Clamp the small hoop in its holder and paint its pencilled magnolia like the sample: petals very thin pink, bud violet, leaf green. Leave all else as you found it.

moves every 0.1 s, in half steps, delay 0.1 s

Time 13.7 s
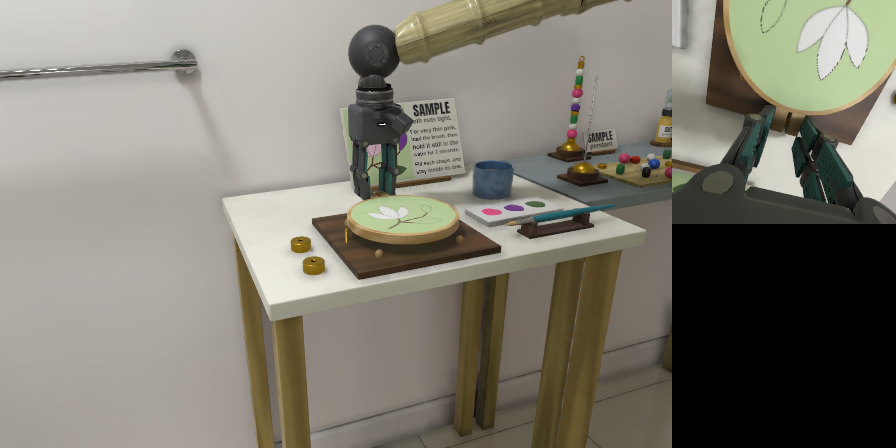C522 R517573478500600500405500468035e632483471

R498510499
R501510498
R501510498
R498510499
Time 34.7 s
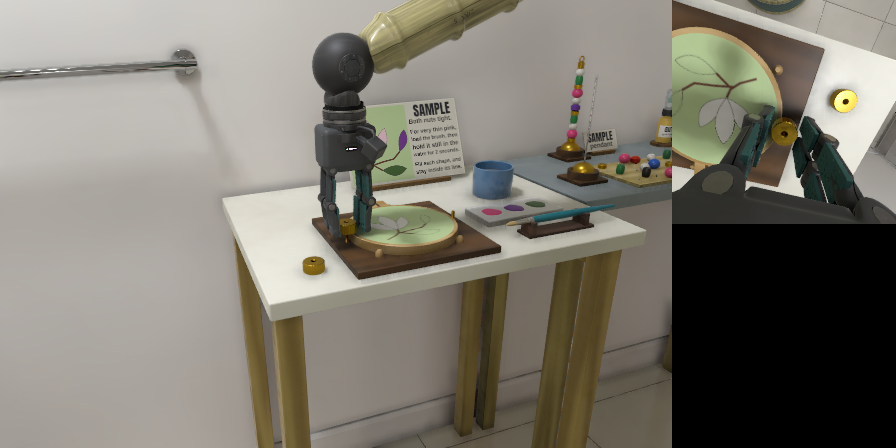C522 R503574443500600500416500445036e613473465

R500500500500456500500
hold
hold
R501500498500514500485
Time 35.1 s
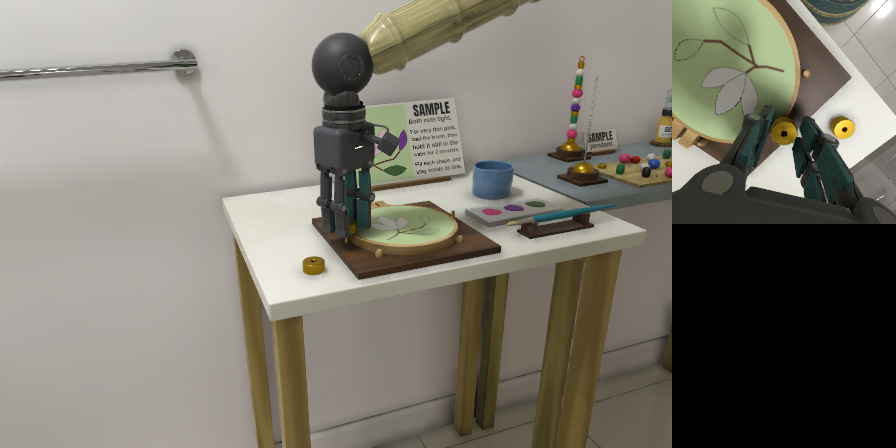C522 R503574443500600500429500430036e613474465

R500500500500532500500
R500498500500562500500
R498498499500588500500
R499498497500600500500
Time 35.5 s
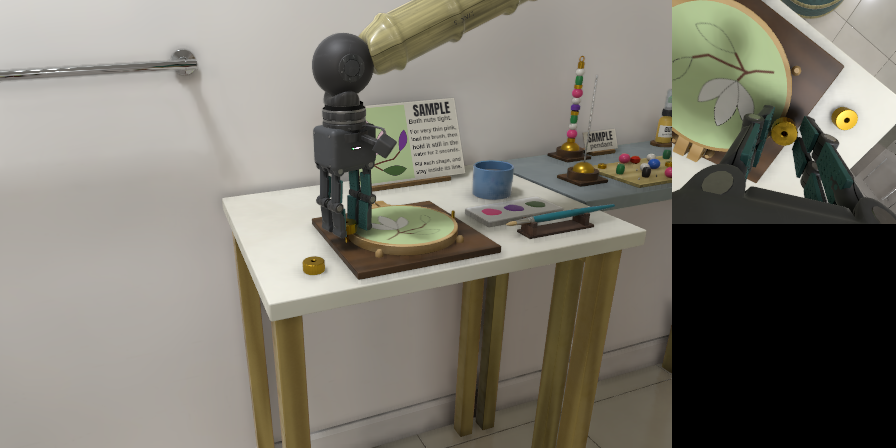C522 R503574443500600500410500457035e612472465

R501500498500604500500
R501500498500604500500
R501500498500604500500
R501500498500604500490
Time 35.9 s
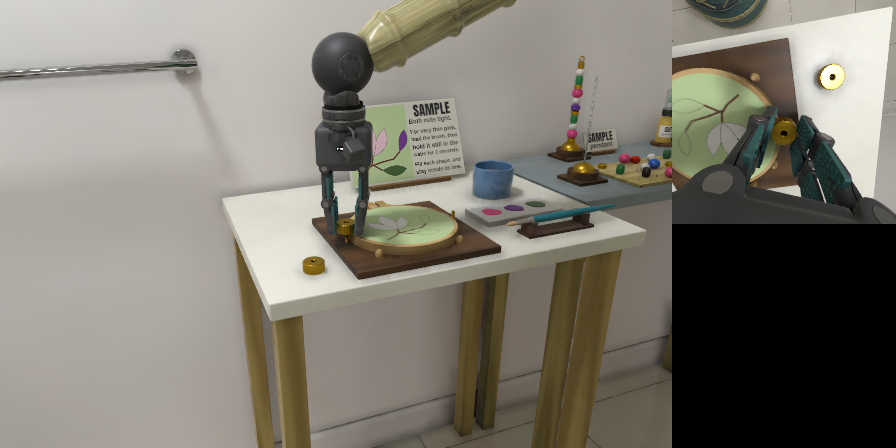C522 R503574443500600500405500532029e611468463

R501500498500604500500
R501500498500604500500
R503500499500606500500
R503500499500604500500
